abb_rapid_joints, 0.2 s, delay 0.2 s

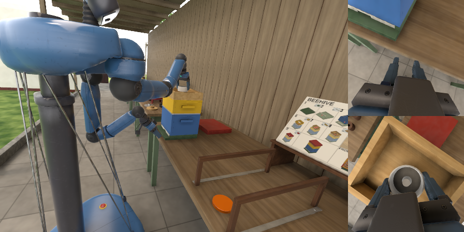R joints -29 77 55 -3 -108 4, 709 121 1082, 38 16 -91, 39 -92 0, 78. L joints -41 -7 136 -21 -95 26, 419 25 781, 64 -8 -77, -13 -99 0, 36. Torso joints 479. Base. Camera -186 -786 1227, 65 71 -29, 75 -65 9
T_ROB_R: MoveAbsJ [-28.9,77.2,55.0,-2.6,-107.9,4.4], vmax, fine, tool0;
T_ROB_R: g_MoveTo 78.4;
T_ROB_L: MoveAbsJ [-41.3,-6.6,136.2,-21.1,-94.6,25.7], vmax, fine, tool0;
T_ROB_L: g_MoveTo 35.8;
Set_torso [478.8];
Set_base [0.0,0.0,0.0];

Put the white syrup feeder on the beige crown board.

T_ROB_R: MoveAbsJ [-29.4,75.9,56.1,-2.7,-107.7,4.9], vmax, fine, tool0;
T_ROB_R: g_MoveTo 68.6;
Set_base [0.0,-0.1,0.0];
